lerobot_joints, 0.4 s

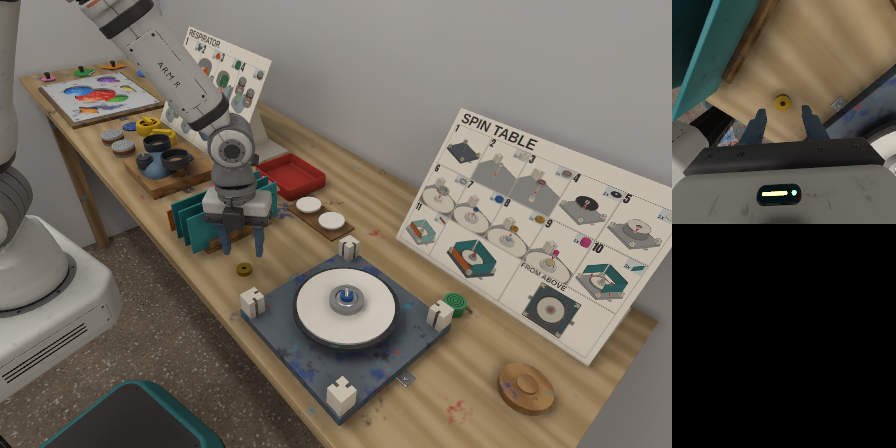R joints 40 17 132 0 31 -72, 345 -242 909, -1 0 -100, 54 -84 -1, 51. Torso joints 490. Base. Camera -61 -725 1443, 66 44 -61, 58 -81 4
{"j1.pos": 40.3, "j2.pos": 17.2, "j3.pos": 132.2, "j4.pos": -0.3, "j5.pos": 31.1, "j6.pos": -72.5, "grip.pos": 46, "t1.pos": 490.2, "forward.pos": 0.0, "left.pos": 0.0, "turn_left.pos": 0.0}

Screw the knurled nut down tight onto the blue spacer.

{"j1.pos": 40.5, "j2.pos": 22.5, "j3.pos": 133.6, "j4.pos": -0.5, "j5.pos": 24.3, "j6.pos": -72.6, "grip.pos": 38, "t1.pos": 490.2, "forward.pos": 0.1, "left.pos": 0.0, "turn_left.pos": 0.0}
